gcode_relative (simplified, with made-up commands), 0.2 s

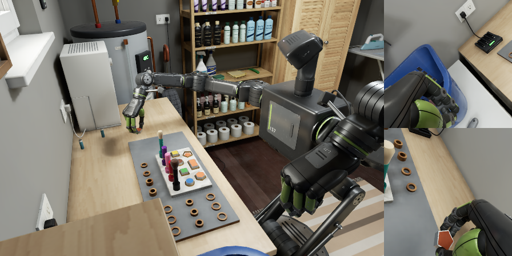R 605 -377 100, 0 1 -100, 80 59 1, 23, tips 15 29 124, 24 67 125, 6 66 126, -10 40 59, -21 39 54. L 478 419 305, 0 1 -100, -98 19 0, 0, tips 15 -41 123, 24 -49 125, 6 -50 125, -10 -41 61, -22 -40 55. Camera 786 659 674, -34 -80 -49, -91 41 -3

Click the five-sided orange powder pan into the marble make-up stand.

T1 G91 G1 X-20.7 Y25.8 Z28.7 A0.0 B0.0 C4.0 S8.3
T1 M100 (ring) 0.1 0.5 -1.2
